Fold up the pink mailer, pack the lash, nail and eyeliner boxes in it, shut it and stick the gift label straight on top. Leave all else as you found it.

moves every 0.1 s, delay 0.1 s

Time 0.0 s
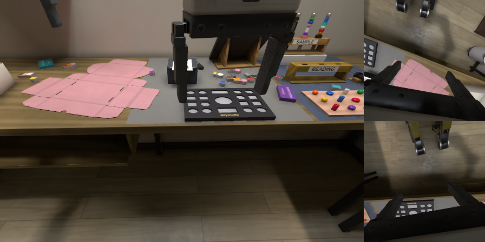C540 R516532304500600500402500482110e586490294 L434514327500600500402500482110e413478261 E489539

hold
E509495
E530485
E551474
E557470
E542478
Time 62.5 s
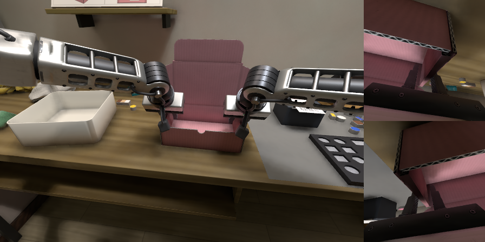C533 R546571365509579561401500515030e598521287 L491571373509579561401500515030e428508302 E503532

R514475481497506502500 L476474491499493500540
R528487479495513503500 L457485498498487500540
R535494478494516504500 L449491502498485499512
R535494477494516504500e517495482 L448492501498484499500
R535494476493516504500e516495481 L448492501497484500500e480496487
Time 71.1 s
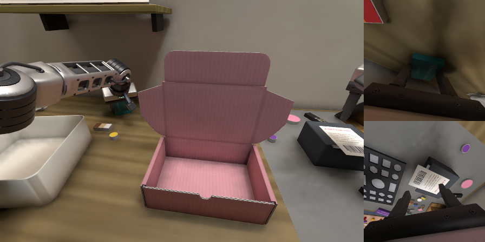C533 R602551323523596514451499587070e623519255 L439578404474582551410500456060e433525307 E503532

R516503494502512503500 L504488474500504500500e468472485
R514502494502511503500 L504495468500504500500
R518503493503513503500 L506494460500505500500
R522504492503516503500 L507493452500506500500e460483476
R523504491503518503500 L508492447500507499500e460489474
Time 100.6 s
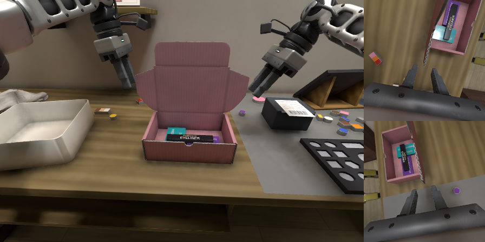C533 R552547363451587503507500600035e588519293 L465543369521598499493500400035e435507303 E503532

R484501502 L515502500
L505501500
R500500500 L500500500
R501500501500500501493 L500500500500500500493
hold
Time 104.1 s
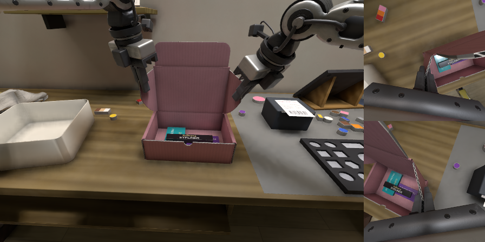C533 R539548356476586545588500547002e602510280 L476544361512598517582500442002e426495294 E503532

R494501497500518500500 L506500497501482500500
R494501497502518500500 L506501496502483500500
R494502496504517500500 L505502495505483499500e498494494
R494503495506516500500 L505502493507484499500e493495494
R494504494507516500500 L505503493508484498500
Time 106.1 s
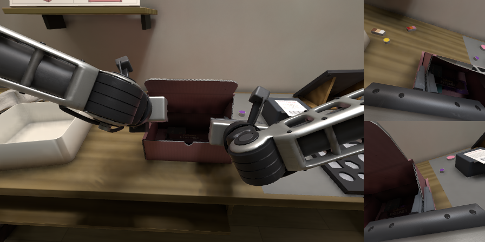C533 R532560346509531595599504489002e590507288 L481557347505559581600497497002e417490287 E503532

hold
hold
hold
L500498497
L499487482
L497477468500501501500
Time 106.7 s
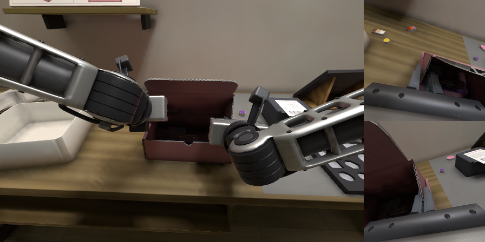C533 R532560346509531595599504489002e590507288 L481556347505559581600496497018e416490286 E503532

L491479473497505503500
L486487486495510506500
R500501501500500500500 L485489494494514507500e466512482
L487487497493515508500e469514483
L489483499493515508500e479508484
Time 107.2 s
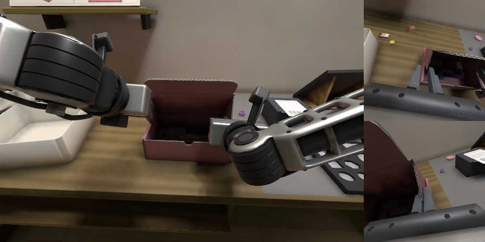C533 R532560346509531595599504489002e590507288 L475546336511564576599503483018e404489275 E503532

L493479500493515509500
L496478502493515509500
L498478503493516509500
L500477504493516508500
L502477504494515508500
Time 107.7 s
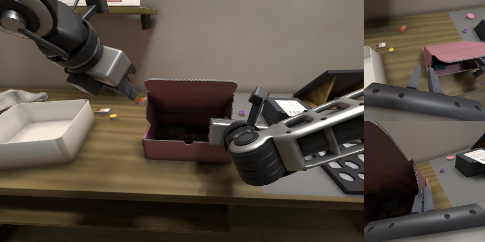C533 R532560346509530595599503489002e590507288 L472535336520576562588514455018e397491270 E503532

L504478505494515509500
L505479506493515509540
L507482506493515508540
L509485506494515508536
L514491506494515508500
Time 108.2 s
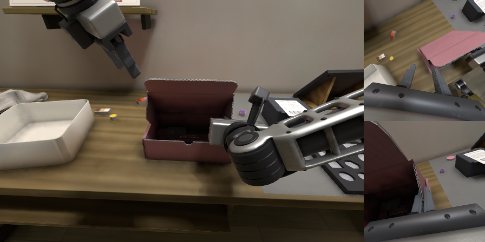C533 R532560346509530595599503489002e590507288 L474523339523586545569519430057e403489274 E503532

L518496507493515508500
L520500508493515509500
L521501508494515509500
L522502507494515508500
L522502507494515508500
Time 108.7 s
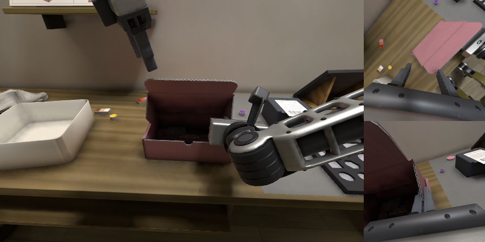C533 R532560346509530595599503489002e590507288 L484521342518594528542518411063e418487285 E503532

L522502507494515508500
L522502508493515508500
L521503507493515508500
L521506506494514508500
L521514504494514508500
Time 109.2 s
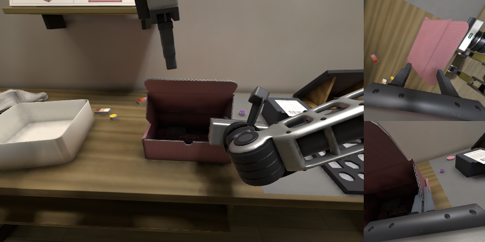C533 R532560346509530595599503489002e590507288 L496522346509599510512509401063e441490293 E503532

L521521500494514507500
L513522491496509504500
L503521484497503502500e487499500
R500500500 L498524486496500500500
L499529492495499500497
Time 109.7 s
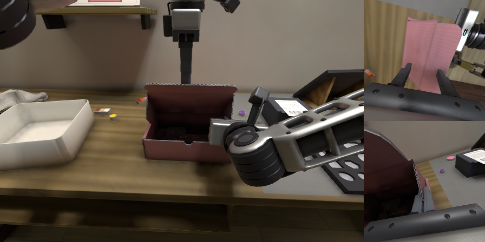C533 R532560346509530595599503489002e590508288 L504532343500600500493500400063e452494296 E503532

L499532502494499501500
L500530510495500501500
L500521510501500500500
L500510507509499499500
L500504505512499499500
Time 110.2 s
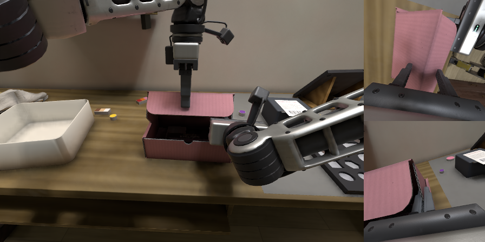C533 R532560346510530595599503489002e589507288 L504545343499600492493492401060e451500300 E503532

L500504504512500500493
L500505505511500500500
L500503505511500499497
L500503505511499499500
L500503506512499499493
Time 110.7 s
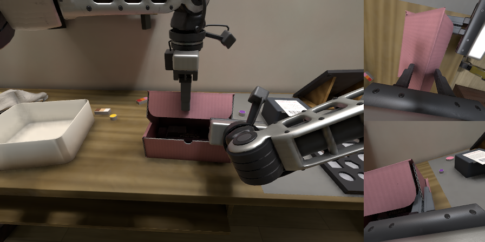C533 R532560346511530595599503488002e589507288 L504546345501599512493512401050e444496298 E503532

L500503507513500499500
L500502507514500499495e492490492
L500502505510500499500
hold
hold
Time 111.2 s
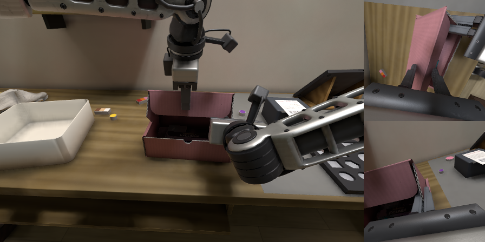C533 R533559346511531595599502488002e589507288 L504546347502595533493533406038e439492295 E503532

R499500499500498501516 L500501502500499500493
hold
L500501501500499500496
hold
hold
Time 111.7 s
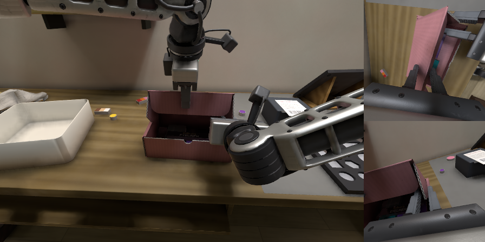C533 R532559346509531595599503489018e590507287 L504546347502594533493533406029e440492295 E503532

hold
R499496487
R498492474e498490496 L500503500502500500500
R497490469 L499508496509499499500
R500490471499501500500 L499513492515499499500
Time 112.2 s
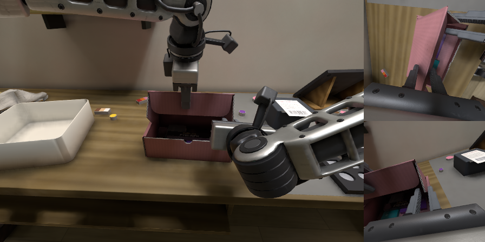C533 R532557339509531595599503490018e590505287 L504547347502593536493536407029e439491294 E503532

R514491483494501500500 L499515491518500499500
R529491495489500500500 L499516491519500499500
R535491499486500501500e546495459 L499517492518500499500
R535491499486500501500e542497457 L500517493518500499500
R535491499486500501500 L500517494518500499500
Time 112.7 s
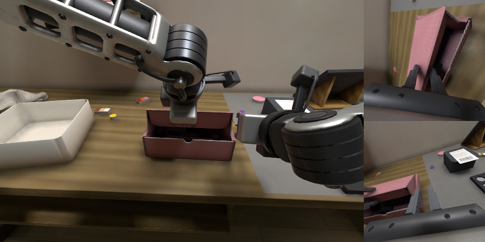C533 R543552332509546588599502489018e603502274 L503555343504575566494566425029e437485289 E503532

R535493500487500500517 L500517495516500498500
R527497503492496494500 L500511496506500499500
R519503507498492487500 L500505497495500500500
R515505509500490484500 L500503498490500500500
R515505510500490483500 L500503498488500500510
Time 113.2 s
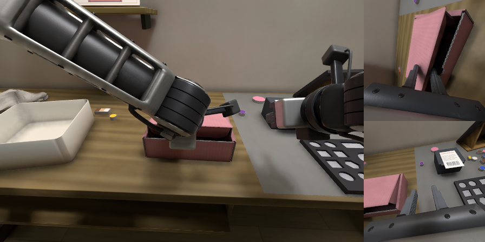C533 R558550333509558581599489497035e617506258 L503561340505566575495575434029e442485289 E503532

R516505509500490483500 L500503499485500501500
R516506509500490484500e508512494 L500501501482500501505
R516505509500490484500e508514494 L500500500481499501500
R516506509500490484500e508516495 L500500498481499501503
R515505509500490484500e507514495 L499500496480500501500
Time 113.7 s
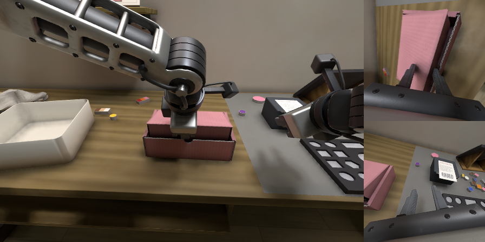C533 R567553338511555583590459516035e621511255 L503561339503585552494552415046e438487291 E503532

R515505509500490484500e507511493 L499500496480500501504
R515505509500490484500e506511493 L500502497481500501500
R516505509500490484500e507515493 L500505497481500501500
R516506509500490484500 L500508498481500501500
R516506508500490484500 L500510498481500502500
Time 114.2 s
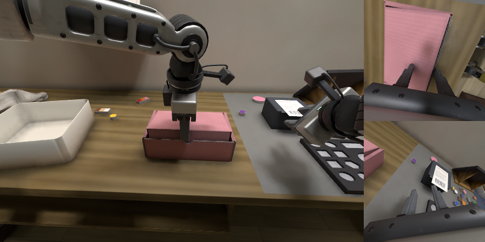C533 R576556343511552585569435531035e624518251 L503562337502598518493518402050e438495297 E503532

R515505508500490484500e504510493 L500510500481500502500
R516505509500490484500e504510493 L500506500483500501500
R516506509499490484500 L500487501489500500500
R515505509500490484500 L498469502496500499493
R515504508500490484500 L491471510501499493500
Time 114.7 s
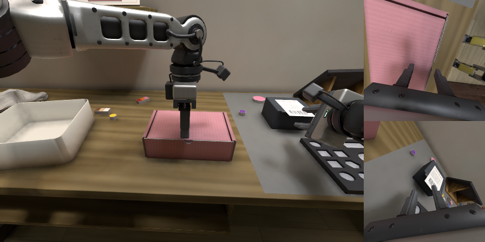C533 R584559348510550586539418542035e627523247 L503560337500599490493490401050e444503302 E503532

R515505508500490484500e504509493 L484484518502499487493
R515505509500490484500e503511495 L479492523502499484500
R515506508500490485500 L480492523502499483493
R509503505500494490500 L480492522502499482500
L480493523502499482493
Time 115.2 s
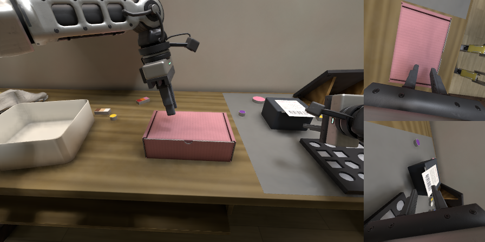C533 R593562352508547588505412547035e628527245 L494552348526596493493495400029e430505301 E503532

L480492523503499483500
L482492521502499485493
L489495513501500491500
L496499504501500497494
L500500500
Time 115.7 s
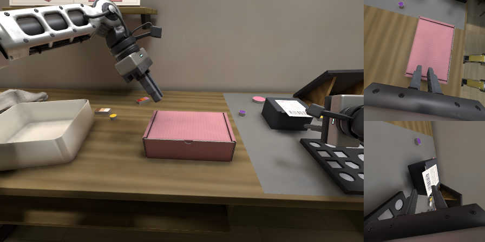C533 R593562353508547588504412547035e628527245 L486549357550587496493500400008e419512300 E503532

L500500500500500500497
hold
R501500502500500500495
R501502509
R501504517
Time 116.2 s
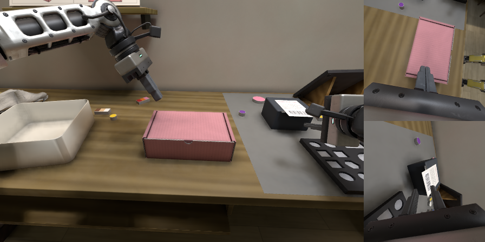C533 R593562353508547588504412547030e628527245 L486549357550587497493500400000e418512300 E503532

R500504521
R500503520
R501499514
R501495507
R500495502
